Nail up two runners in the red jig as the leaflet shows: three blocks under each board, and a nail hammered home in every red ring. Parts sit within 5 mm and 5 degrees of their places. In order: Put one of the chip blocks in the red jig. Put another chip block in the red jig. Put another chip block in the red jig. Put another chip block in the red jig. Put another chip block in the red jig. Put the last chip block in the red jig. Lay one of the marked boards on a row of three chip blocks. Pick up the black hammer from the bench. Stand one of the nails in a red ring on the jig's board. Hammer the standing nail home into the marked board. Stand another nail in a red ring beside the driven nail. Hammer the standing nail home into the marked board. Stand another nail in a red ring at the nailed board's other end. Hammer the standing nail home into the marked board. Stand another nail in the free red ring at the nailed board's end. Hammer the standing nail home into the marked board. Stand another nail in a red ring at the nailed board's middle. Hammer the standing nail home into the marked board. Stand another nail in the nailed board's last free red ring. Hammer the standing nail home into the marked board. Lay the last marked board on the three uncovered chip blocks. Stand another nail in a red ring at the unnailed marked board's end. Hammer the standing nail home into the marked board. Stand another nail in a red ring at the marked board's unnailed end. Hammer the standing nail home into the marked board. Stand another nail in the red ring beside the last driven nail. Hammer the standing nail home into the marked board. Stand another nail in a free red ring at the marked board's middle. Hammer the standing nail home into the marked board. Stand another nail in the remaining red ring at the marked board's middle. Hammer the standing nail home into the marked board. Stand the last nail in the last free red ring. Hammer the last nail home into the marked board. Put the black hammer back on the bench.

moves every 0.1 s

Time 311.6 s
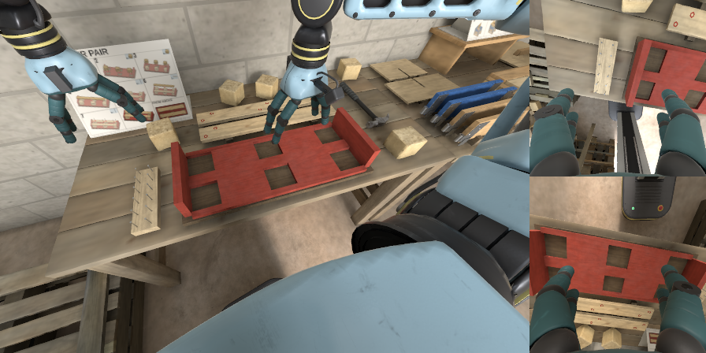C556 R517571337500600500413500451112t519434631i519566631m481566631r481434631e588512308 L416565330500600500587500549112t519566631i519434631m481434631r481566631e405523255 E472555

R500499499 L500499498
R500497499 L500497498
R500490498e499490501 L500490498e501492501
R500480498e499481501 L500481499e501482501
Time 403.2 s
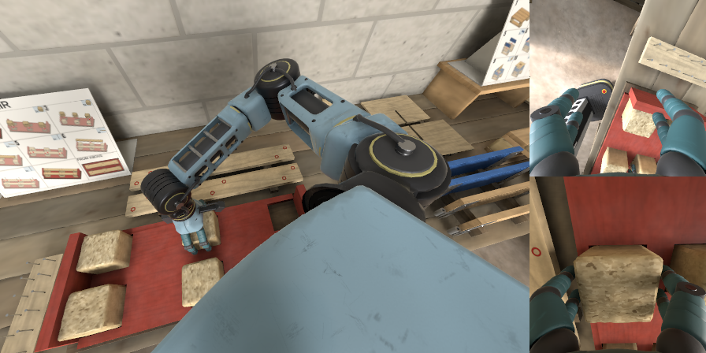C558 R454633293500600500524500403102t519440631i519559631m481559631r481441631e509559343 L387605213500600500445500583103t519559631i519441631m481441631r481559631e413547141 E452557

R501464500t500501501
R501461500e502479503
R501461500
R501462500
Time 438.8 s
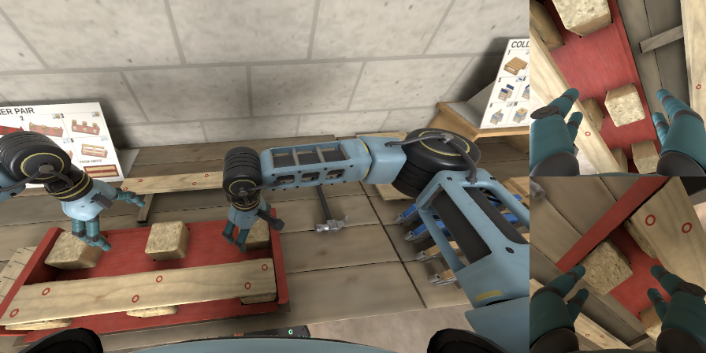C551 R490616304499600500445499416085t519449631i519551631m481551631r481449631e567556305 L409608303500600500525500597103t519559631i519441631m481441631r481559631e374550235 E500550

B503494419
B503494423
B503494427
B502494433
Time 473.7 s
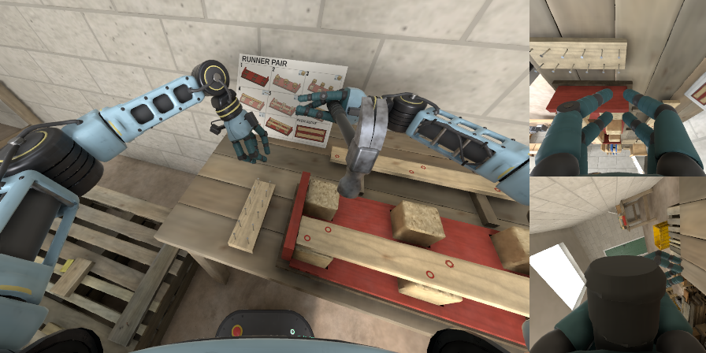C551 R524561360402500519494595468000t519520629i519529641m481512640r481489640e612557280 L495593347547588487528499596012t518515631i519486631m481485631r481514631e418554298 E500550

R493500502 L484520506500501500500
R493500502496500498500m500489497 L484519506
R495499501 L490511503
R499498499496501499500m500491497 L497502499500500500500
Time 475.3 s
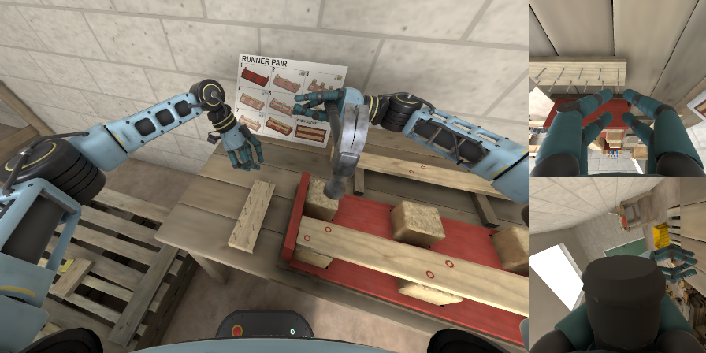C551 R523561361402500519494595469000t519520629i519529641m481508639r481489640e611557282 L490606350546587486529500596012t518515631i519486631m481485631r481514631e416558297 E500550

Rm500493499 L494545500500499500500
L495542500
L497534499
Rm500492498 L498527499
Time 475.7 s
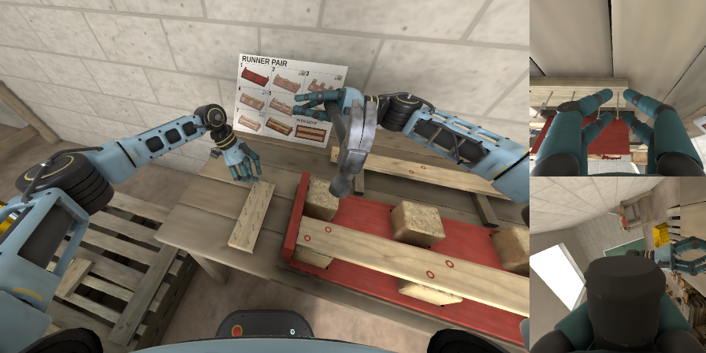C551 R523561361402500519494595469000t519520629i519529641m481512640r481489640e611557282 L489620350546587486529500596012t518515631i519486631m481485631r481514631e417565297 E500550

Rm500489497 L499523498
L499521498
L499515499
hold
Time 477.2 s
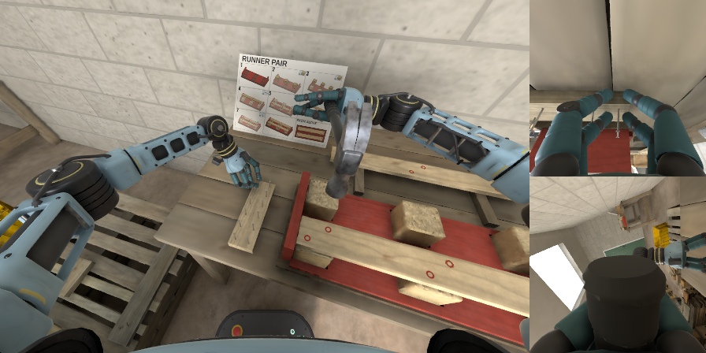C551 R523561361402500519494595469000t519520629i519529641m481512640r481489640e611557282 L489627350546587486528500596012t518515631i519486631m481485631r481514631e418568296 E500550

hold
hold
Rm500489497
Rm500488497
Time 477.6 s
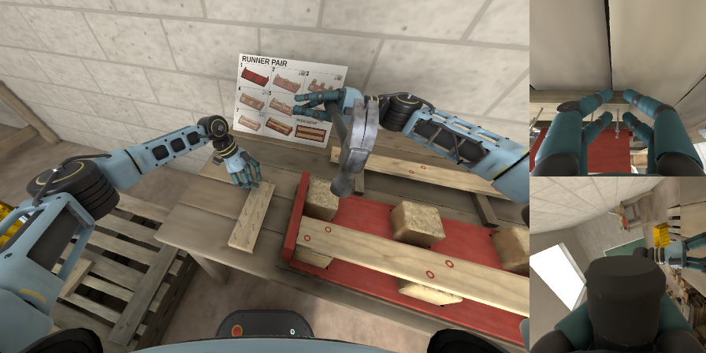C551 R523561361402500519494595469000t519520629i519529641m481511640r481489640e611557282 L489627350546587486528500596012t518515631i519486631m481485631r481514631e418568296 E500550

L499500499
Rm500491498 L499501499
hold
hold
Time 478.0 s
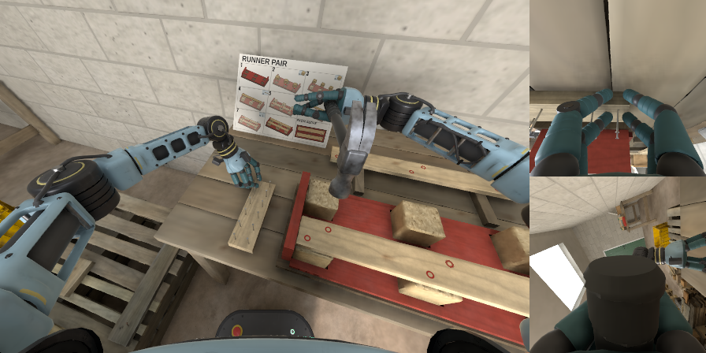C551 R523561361402500519494595469000t519520629i519529641m481510640r481489640e611557282 L489627350546587486528500596012t518515631i519486631m481485631r481514631e418568296 E500550

L499500498t500496500i500503500m500503500r500497500
Rm500491498 Lt500495500i500505500m500505500r500496500
Lt500495500m500505500r500496500
Rm500491498 Lt500495500i500505500m500505500r500496500
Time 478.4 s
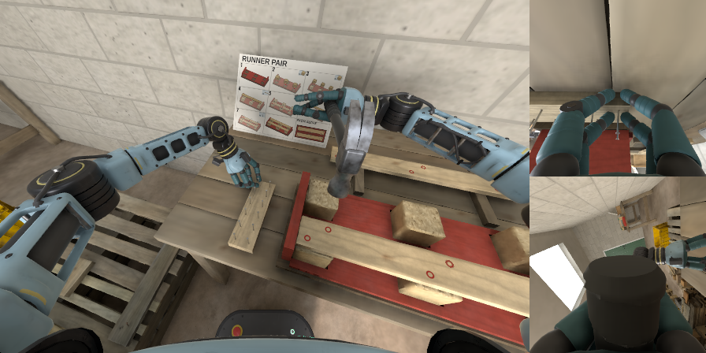C551 R523561361402500519494595469000t519520629i519529641m481511640r481489640e611557282 L489628350546587486528500596004t518510631i519489631m481489631r481511631e418569296 E500550

Rm500491498 Lt500495500i500505500m500505500r500496500
Rm500490497 Lt500495500i500505500m500505500r500496500
Rm500491498 Li500504500m500504500r500496500
Rm500491497 Lt500498499i500502499m500502499r500498499
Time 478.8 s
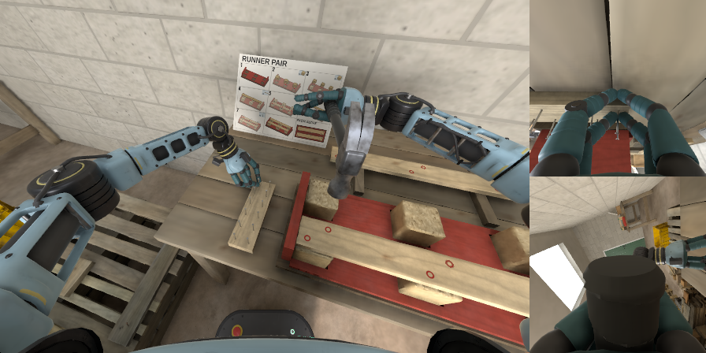C551 R523561361402500519494595469000t519520629i519529641m481509639r481489640e611557282 L489628350546587486528500596000t518506632i519493632m481493632r481509631e418569296 E500550

hold
Lm500502498
hold
Rm500495499
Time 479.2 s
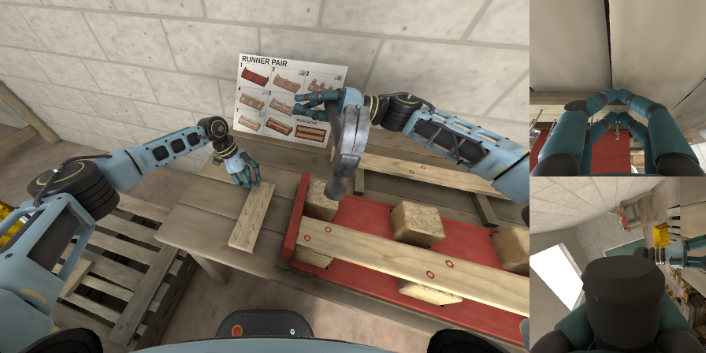C551 R523561361402500519494595469000t519520629i519529641m481508638r481489640e611557282 L489628350546587486528500596000t518506631i519492631m481493631r481509631e418568296 E500550

hold
hold
Rm500495499
hold
hold
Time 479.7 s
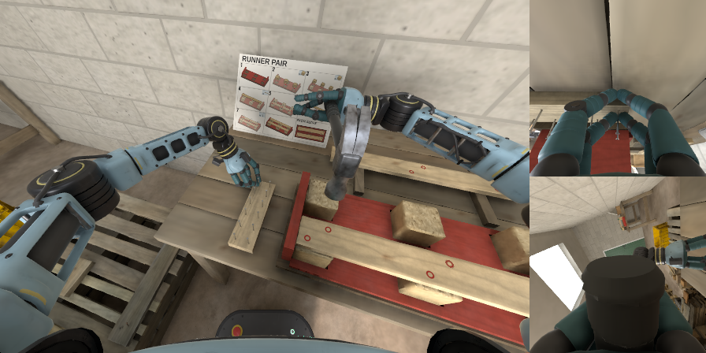C551 R523561361402500519494595469000t519520629i519529641m481510639r481489640e611557282 L489628350546587486528500596000t518506631i519492631m481493631r481509631e418569296 E500550

Rm500495499
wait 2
L499496499
L499492499
L499486499
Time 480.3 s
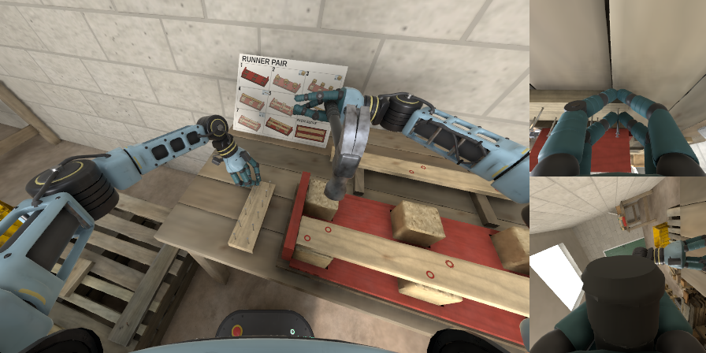C551 R523561361402500519494595469000t519520629i519529641m481510639r481489640e611557282 L489626350546588486528500596000t518506631i519492631m481493631r481509631e418568296 E500550

L500480498
L501472498
L501463498
L502451497
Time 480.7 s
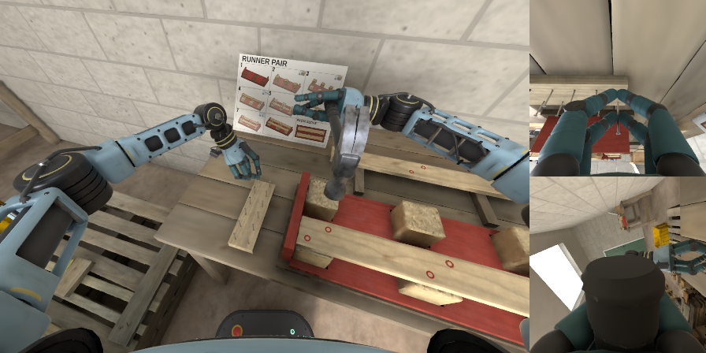C551 R523561361402500519494595469000t519520629i519529641m481510639r481489640e611557282 L489616350546588486528500596000t518506631i519492631m481493631r481509631e416564296 E500550

L504442496
L507442490
L510449483500499500500
L515464469499498500500
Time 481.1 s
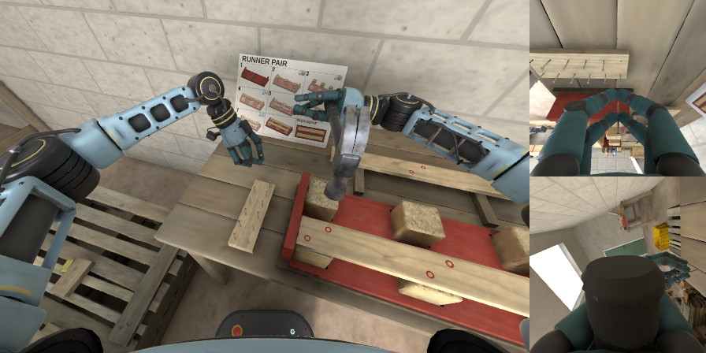C551 R523561361402500519494595469000t519520629i519529641m481510639r481489640e611557282 L492597346546588487527499596000t518506631i519492631m481493631r481509631e415557297 E500550

L518478456499496500500
L521490445499496500500
L523496440499495500500
L524499437499495500500
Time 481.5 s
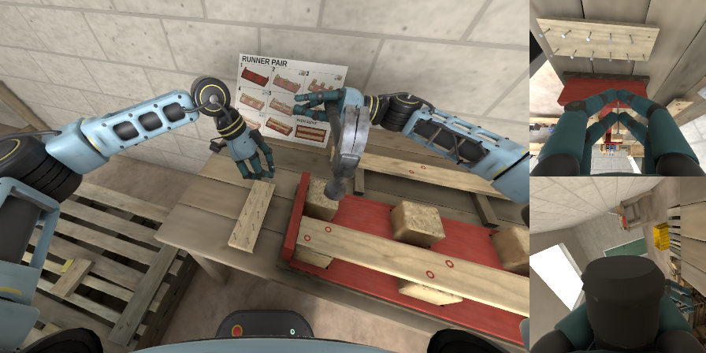C551 R523561361402500519494595469000t519520629i519529641m481510639r481489640e611557282 L500593329547588490522500598000t518506631i519492631m481493631r481509631e410555295 E500550

L524500436499495500500
L524500436499495499500e498497499
L524500437498495499500e503493502
L524502440498495499500e510494505
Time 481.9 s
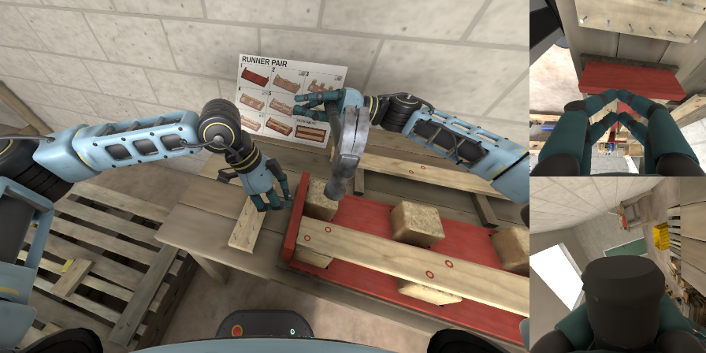C551 R523561361402500519494595469000t519520629i519529641m481510639r481489640e611557282 L509593307547588493515500599000t518506631i519492631m481493631r481509631e408553294 E500550

Rm500493499e499497502 L524504445498496500500e515497507
Rm500492499 L524510460499497500500
Rm500490498 L522514476
Rm500488497 L515513489
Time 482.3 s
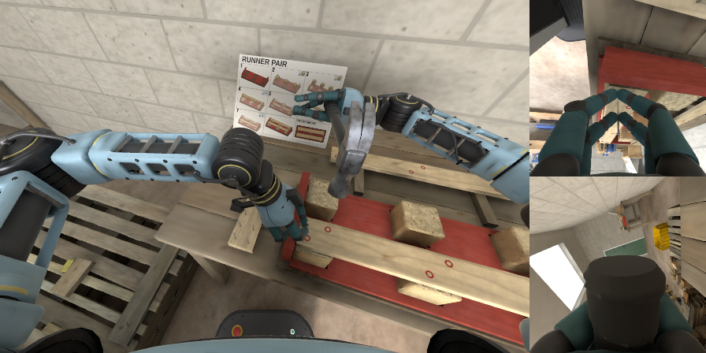C551 R523561361402500519494595469000t519520629i519529641m481511640r481489640e611557282 L518597295547588493511501599000t518506631i519492631m481493631r481509631e414553298 E500550

Rm500489497 L507507495
Rm500489497
hold
hold
Rm500490498
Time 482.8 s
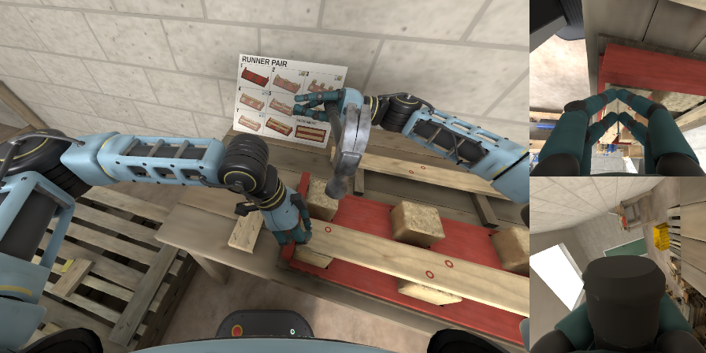C551 R523561361402500519494595469000t519520629i519529641m481508639r481489640e611557282 L519598294548588493512501599000t518506631i519492631m481493631r481509631e416554298 E500550

hold
Rm500491498
Rm500491497
hold
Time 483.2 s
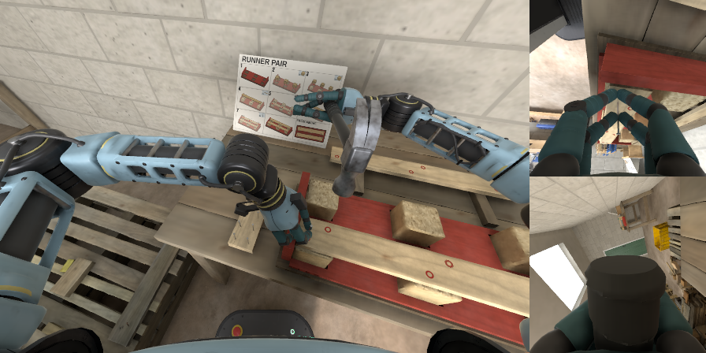C551 R523561361402500519494595469000t519520629i519529641m481510640r481489640e611557282 L519598294548588493512501599000t518506631i519492631m481493631r481509631e416554298 E500550

Rm500492498
hold
L500501499501500500500
Rm500489497 L500503498502500500500
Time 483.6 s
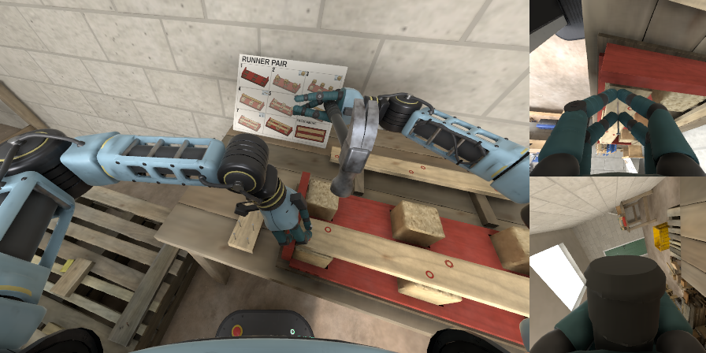C551 R523561361402500519494595469000t519520629i519529641m481512640r481489640e611557282 L519598294548588493512501599000t518506631i519492631m481493631r481509631e416554298 E500550

L501505498503500499500
Rm500491498 L501507498503500499500
Rm500491498 L500507498
L500506498
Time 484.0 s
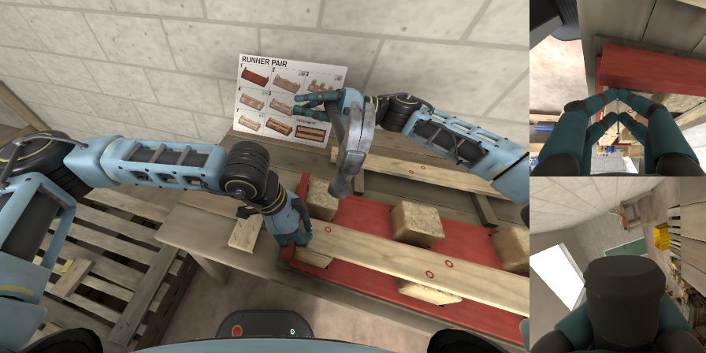C551 R523561361402500519494595469000t519520629i519529641m481511640r481489640e611557282 L520601294548588496512498599000t518506631i519492631m481493631r481509631e417555298 E500550

hold
L499501499
hold
hold
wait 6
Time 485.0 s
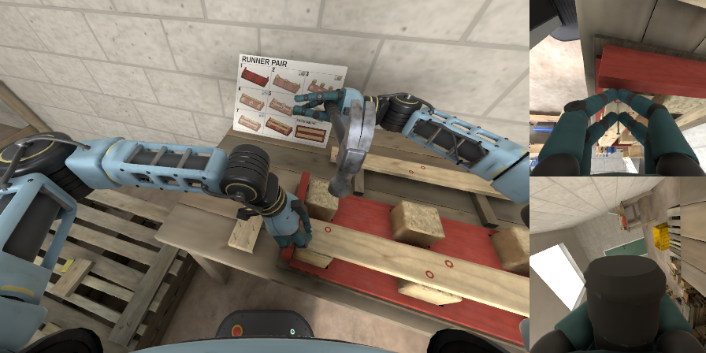C551 R523561361402500519494595469000t519520629i519529641m481512640r481489640e611557282 L520602294548588496512498599000t518506631i519492631m481493631r481509631e417555298 E500550

R496567502518500494500e489531505
R494616503535501490500e478556508
R496572502519501494500m499488497e487533506
R500472500488500501500m499492498e503485501
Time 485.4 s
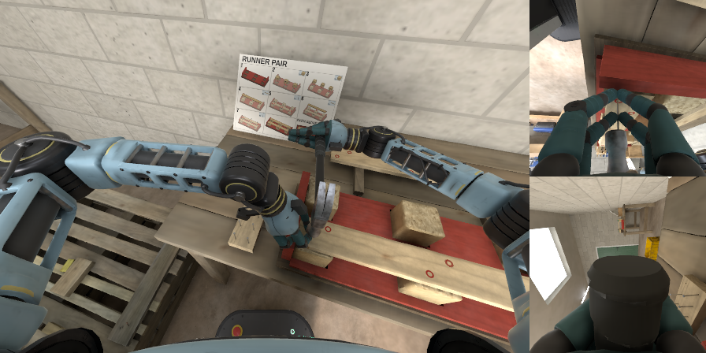C551 R522587363402500520499600496000t519520629i519529641m481506639r481489640e606570283 L520601294548588496512498599000t518506631i519492631m481492631r481508631e417555298 E500550

R503414497470500505500m499493498e513455500
R502419495471499505500m499493498e509460500
R501454496480499502500e504475500
Re500490501
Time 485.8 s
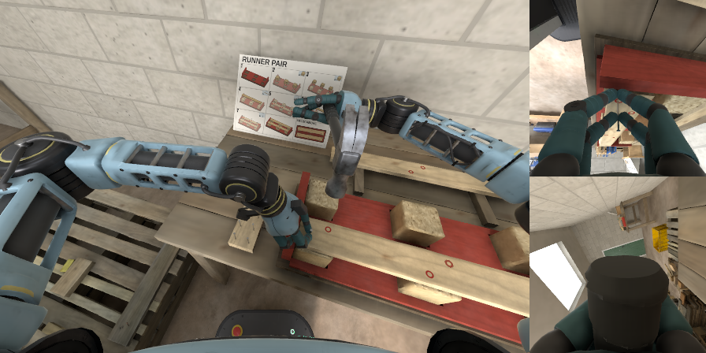C551 R523564362402500519495596471000t519520629i519529641m481508639r481489640e610558283 L520601294548588496512498599000t518506631i519492631m481493631r481509631e417555299 E500550

R499494500494500500500m499494498e499495502
R499498499m499495498e499499501
Re499496502
Rm499495498
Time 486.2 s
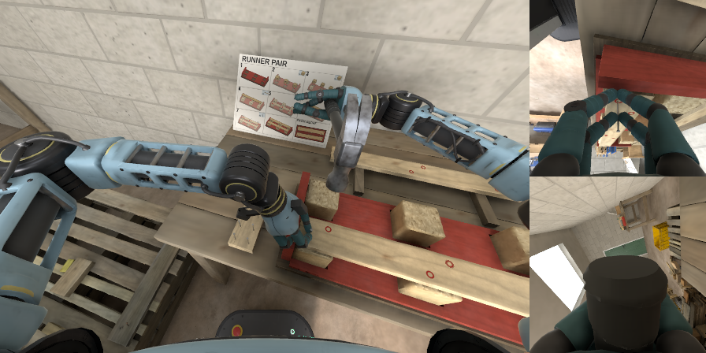C551 R523561362402500519494595468000t519520629i519529641m481509639r481489640e610557283 L520601294548588496512498599000t518506631i519492631m481493631r481509631e417555298 E500550

hold
Rm499492498
R498509499499500498500m499493498
R495568500519501494500m499494498
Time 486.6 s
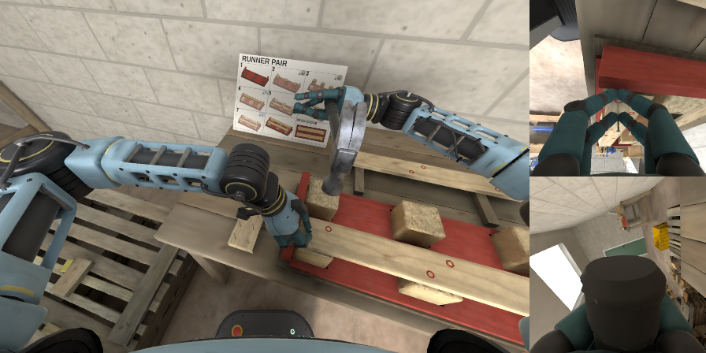C551 R523561362402500519494595469000t519520629i519529641m481508639r481489640e610557283 L520601294548588496512498599000t518506631i519492631m481493630r481509631e417555298 E500550

R493617500535501491500m499494498e479558505
R496568499518501495500e489532503
R501472498487500502500m499497500e505485498
R503415496471500505500e514458498
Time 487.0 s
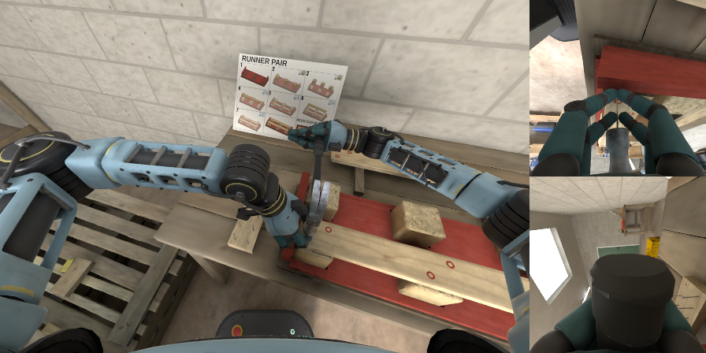C551 R522582363402500519498599490000t519520629i519529641m481507638r481489640e607567283 L519602294548588496512498599000t518506631i519492631m481492631r481509631e417555297 E500550

R503432495476500504500m499498500e510466498 Li500503499
R498523497504500497500m499493499e495509503
R495597501529501492500e481546505
R496562501516500495500e489529503
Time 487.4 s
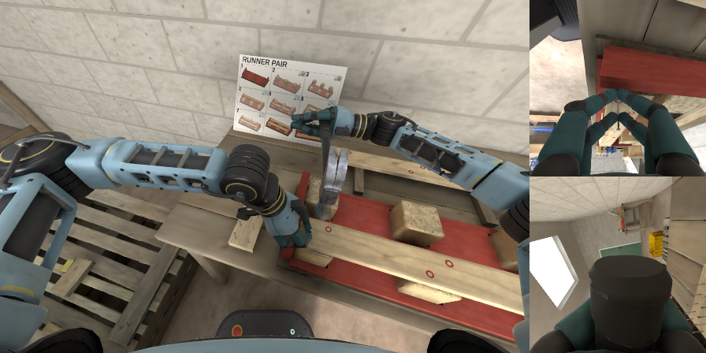C551 R522580363402501519499599488000t519520629i519529641m481508639r481489640e607566284 L520601294548588496512498599000t518506631i519492631m481493630r481508631e417555299 E500550

R501471499488500502500m499498500e505485499
R503414496471500505500m499500500e514456499
R502419494472500505500e511460498
R501453496481499503500e504475500
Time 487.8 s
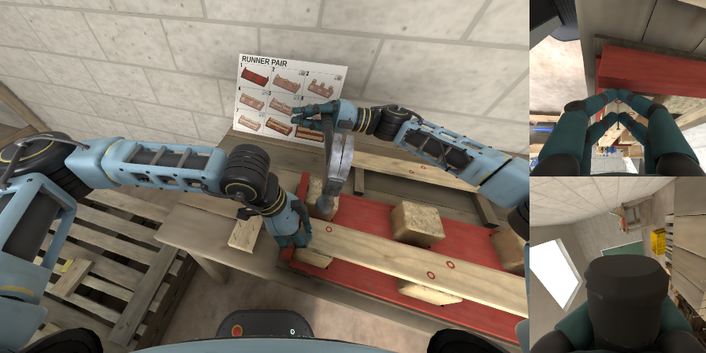C551 R522567362402500519495596474000t519520629i519529641m481512640r481489640e610559283 L520601294548588496512498599000t518506631i519492631m481493630r481508631e417555298 E500550

Rm499494499e500490501
R500494500494500500500
Rm499492499
hold
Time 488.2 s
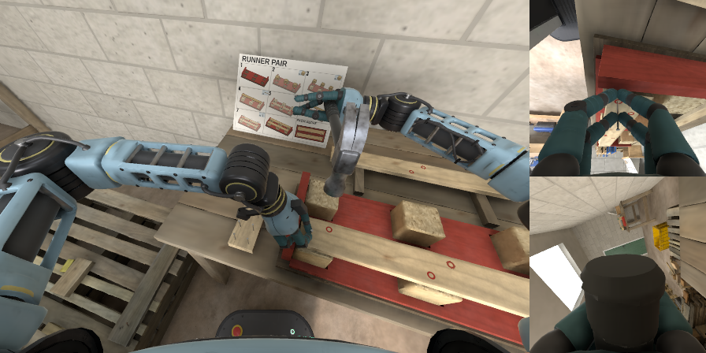C551 R523562362402500519494595468000t519520629i519529641m481515640r481489640e610557282 L520601294548588496512498599000t518506631i519492631m481493630r481508631e417555298 E500550

Rm499489498
hold
Rm499487497
R498498499
R498498499m499488497
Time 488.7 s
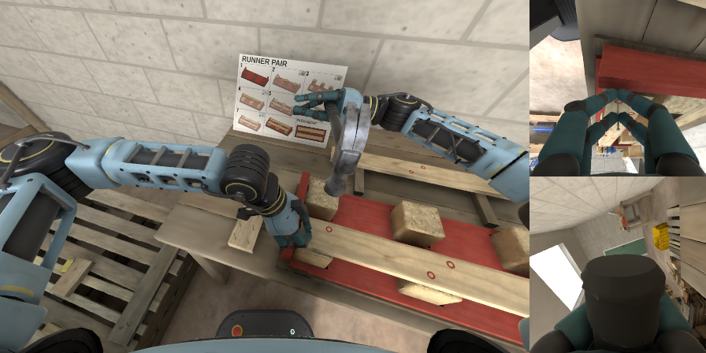C551 R523562362402500519494595469000t519520629i519529641m481512640r481489640e610557282 L520601294548588496512498599000t518506631i519492631m481493630r481508631e417555298 E500550

hold
Rm499491498
Rm499491498
hold
Rm499491498
Lt500499499i500502499m500501500
Rm499491498 Lt500503499i500499499m500497500r500502500
Rm499491498 Lt500507500i500495500m500494501r500505501
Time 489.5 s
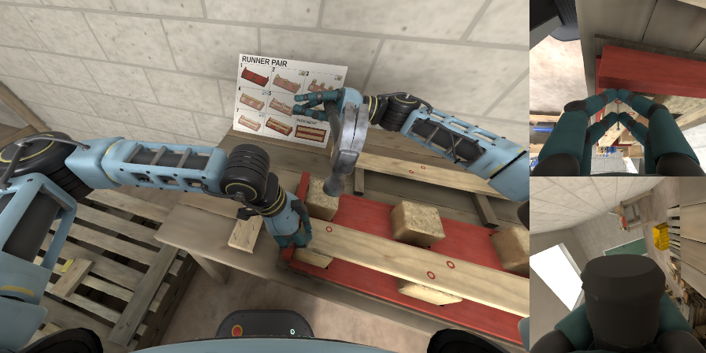C551 R523562362402500519494595469000t519520629i519529641m481510640r481489640e610557283 L520601294548588496512498599000t518507631i519492631m481493630r481508631e417555298 E500550

Rm499491498 Lt500507500i500494500m500493500r500506500
Rm499491498 Lr500504500
Rm499490498 Li500497500m500497500
Rm499490498 L493498500t500511500i500488500m500489500r500511500
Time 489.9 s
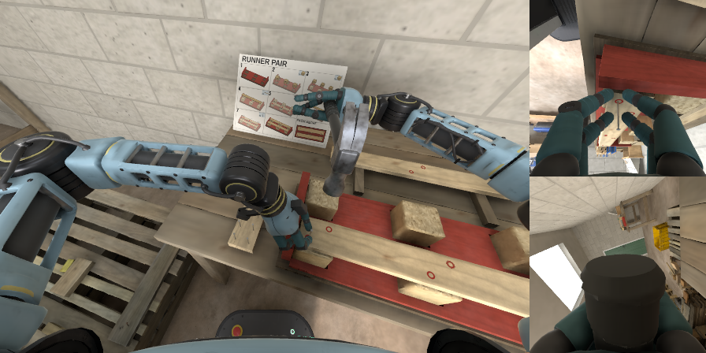C551 R523562362402500519494595469000t519520629i519529641m481511640r481489640e610557283 L520601294548588496512498599010t518514631i519487631m481487631r481514631e417555298 E500550

Rm499490498 L482496501500500499500t500522500i500477500m500478500r500522500
R498500498497500499500m499488497 L467491503499500496500t500522500i500477500m500477500r500523500
R497504498498500499500m499488497 L453486506497500491500m500484500r500516500
R497510499502500498500m499488497 L455485506497501490500
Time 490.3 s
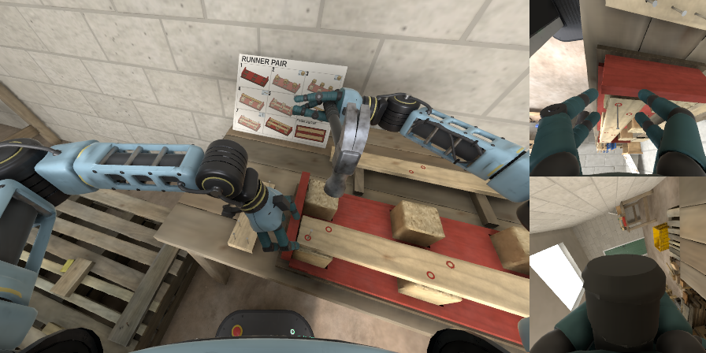C551 R522562362402500519494595470000t519520629i519529641m481510640r481489640e610558283 L510599295552585495511498599055t518536631i519465631m481465631r481535631e405556292 E500550

R497518499505500497500 L470491503i500497500r500503500
R498525499509500496500m499491498e496511502
R499530500511500496500m499492498e495513502
R500526500509501496500m499492498e496510502
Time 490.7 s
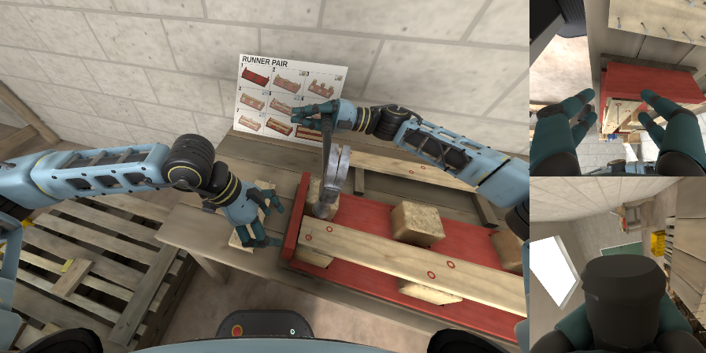C551 R522571363402500519497599484000t519520629i519529641m481510640r481489640e609562283 L503597296557582494512499599059t518538631i519462631m481462631r481538631e397557286 E500550

R499515499m499491498e497506502 L500499499
Rm499492498e499501501
R498499497496500499500e499498502
Rm499491498e499498502
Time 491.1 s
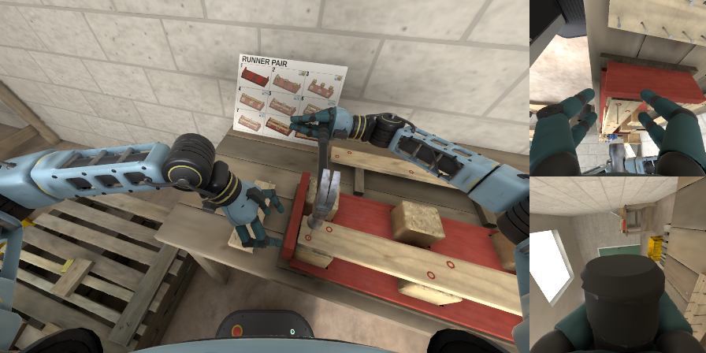C551 R522575363402500520499600491000t519520629i519529641m481509639r481489640e609564283 L503596296557582493512500599060t518538631i519462631m481462631r481538631e397557286 E500550

Rm499492498e499495503
Rm499492498
Rm499492498
hold
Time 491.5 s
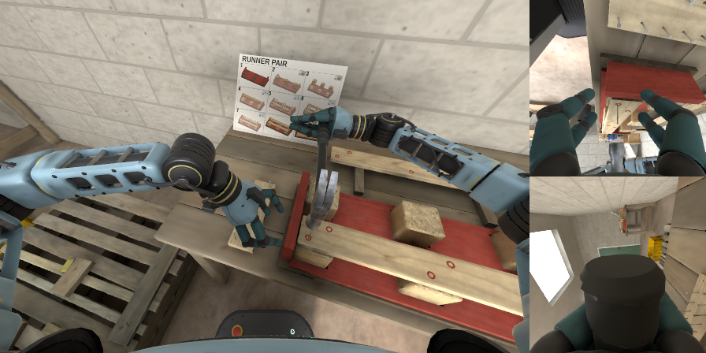C551 R522575363402500520499600492000t519520629i519529641m481509639r481489640e609564283 L503596296557582493512500599060t518538631i519462631m481462631r481538631e397556286 E500550

Rm499492498
Rm499492498
Rm499492498
Rm499492498 L499500499
Rm499492498
hold
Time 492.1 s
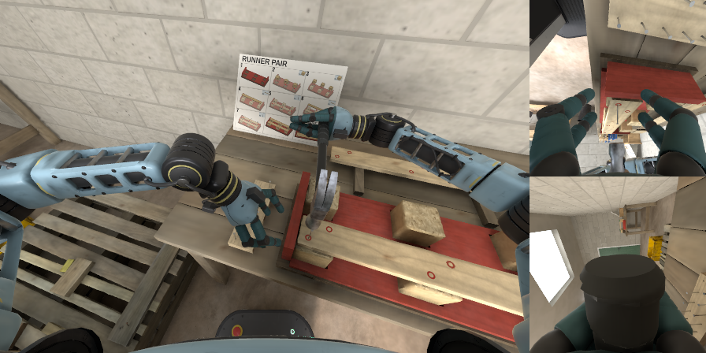C551 R522575363402500520499600492000t519520629i519529641m481508639r481489640e609564283 L503596296557582493512500599060t518538631i519462631m481462631r481538631e397557286 E500550

Rm499493499
Rm499493499
Rm499494499
R500492499493500501500m499493499
R501459498485499505500m499493499
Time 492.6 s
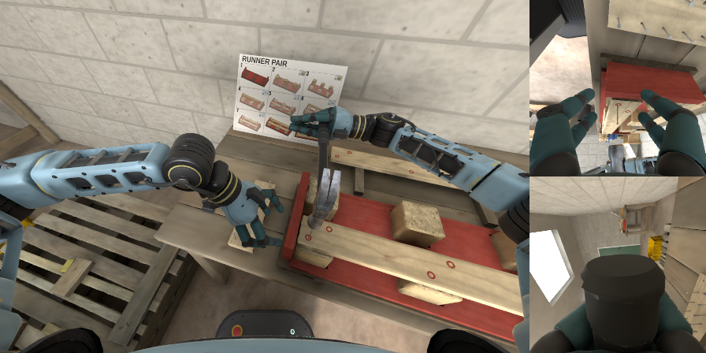C551 R522574363402500520498600491000t519520629i519529641m481514640r481489640e609564283 L503596296557582493512500599060t518538631i519462631m481462631r481538631e397557286 E500550

R501440497481499508500m499491498e504478501
R494504498503500502500m499490498e495508503
R488591500529502494500m499490498e478548507
R488610500533503492500m499491498e476556505
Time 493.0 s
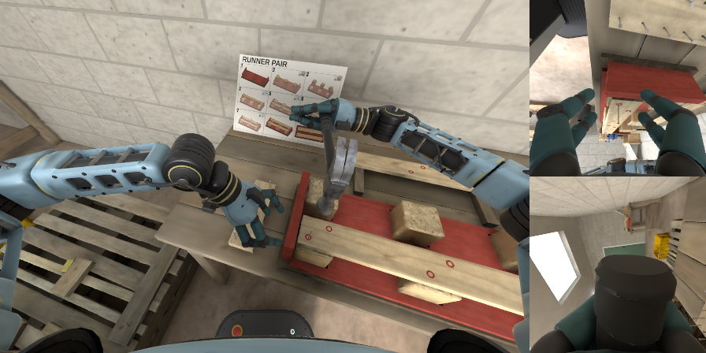C551 R521574363402496519495600495000t519520629i519529641m481508639r481489640e607566285 L503596297557582494512499599060t518538631i519462631m481462631r481538631e397557287 E500550

R494557500516502496500m499494498e487528502
R504450498482500503500m499497499e512472499 L500500499
R510386495462497507500e522443497
R505450495483499503500i499446482m500499500e510475500
